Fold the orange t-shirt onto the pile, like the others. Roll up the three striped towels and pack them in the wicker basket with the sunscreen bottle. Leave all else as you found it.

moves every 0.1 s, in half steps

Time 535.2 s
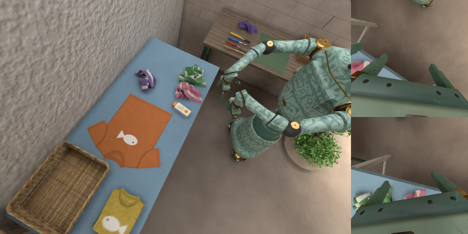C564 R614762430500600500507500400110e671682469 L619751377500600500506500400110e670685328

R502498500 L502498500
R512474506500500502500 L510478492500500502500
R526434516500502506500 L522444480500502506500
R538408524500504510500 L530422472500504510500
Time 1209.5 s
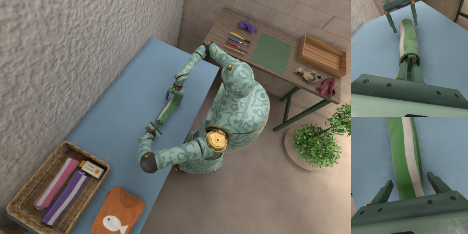C564 R525780412483591463410500543091e581706483 L503779370538545581568545442011e493696284

R500530498
R502518498
hold
hold
hold
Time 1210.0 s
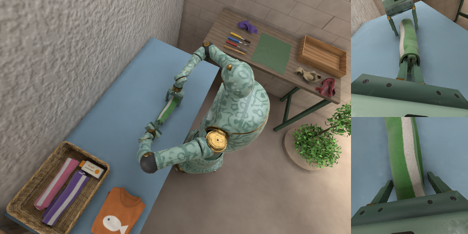C564 R525784412483591463410500543091e580708482 L503779370538545581568545442011e493696284

R500498500500500500489
hold
hold
hold
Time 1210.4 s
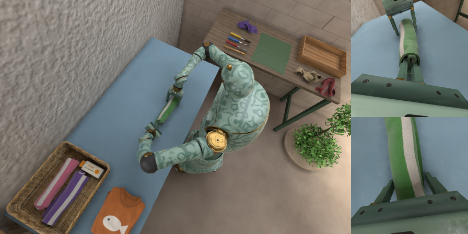C564 R525784412483591463410500543080e580708482 L503779370538545581568545442011e493696284

R500500500500500500490
hold
hold
hold
R502498500500500500490
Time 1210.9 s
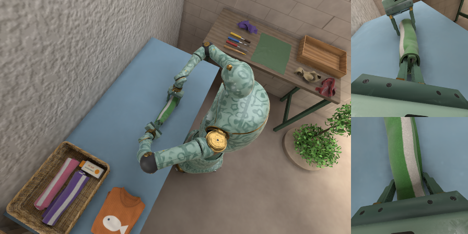C564 R525784412483591463410500543060e580708482 L503779370538545581568545442011e493696284

hold
hold
hold
R500500498500500500490
hold
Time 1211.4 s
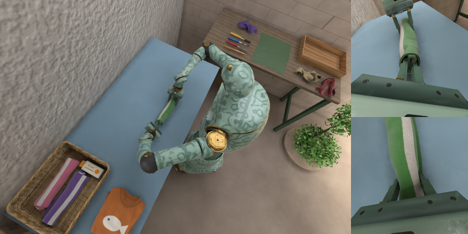C564 R525784412483591463410500543050e580708482 L503779370538545581568545442011e493696284

hold
hold
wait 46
R500500500500500500490
hold
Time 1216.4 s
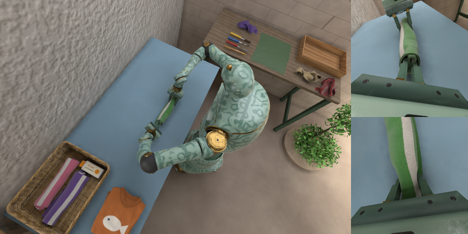C564 R525784412483591463410500543041e580708482 L503779370538545581568545442011e493696284

R502500500500500500497
hold
R502500500500500500490
hold
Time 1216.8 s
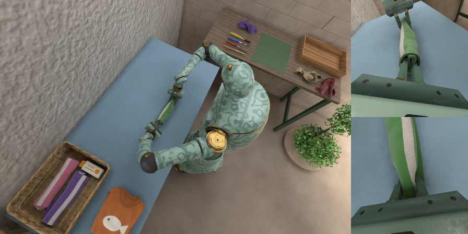C564 R525783411483591463410500543030e581708483 L503779370538545581568545442011e493696284

hold
hold
R500502502502500500490
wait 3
R500502500500500500495
hold
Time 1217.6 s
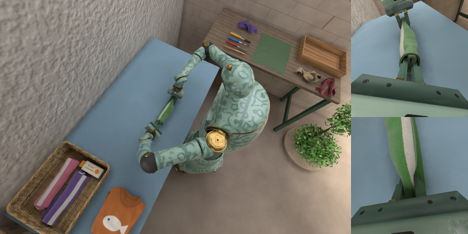C564 R525783412483591463410500543022e580708482 L503779370539545581568545442011e493696284

hold
hold
L500500500500500500510
L500500500500500500506
hold
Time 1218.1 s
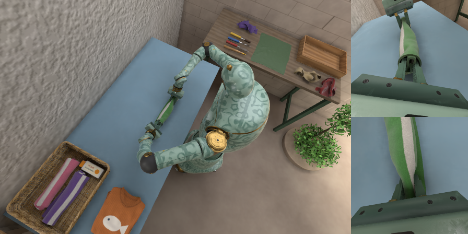C564 R525784412483591463410500543022e580708482 L503779370538545581568545443018e493696284

hold
L498496494500502502500
L492490484502504506500
L490488476504506508500
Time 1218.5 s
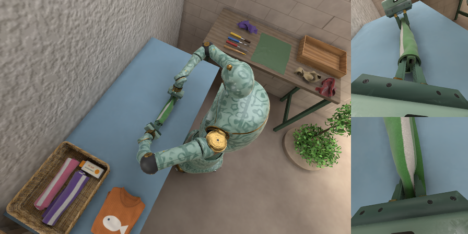C564 R525783412483591463410500543022e580708482 L502777368539545580566548442018e493695283

L488488474504506510500
L486486474504504510500e510492472
L488486476504506510500e510496472
L492480480508508514500
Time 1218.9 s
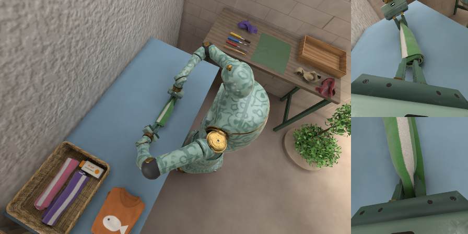C564 R525784412483591463410500543022e580708483 L500775362539545580559555441017e495693277

L494470488512512522500
L496462492512516526500
L498462492512518528500
L496462494514516528500
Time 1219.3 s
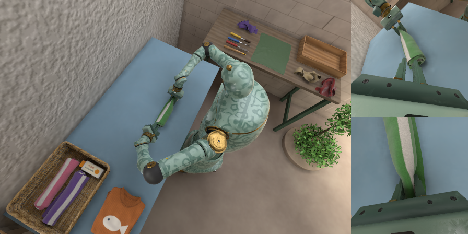C564 R525784412483591463410500543022e580708483 L499768360539545580542569441017e497689272

L498462494514516528500
L498470494520522538505
L500486498528534556500e516524470
L502498500534540566505e520550466
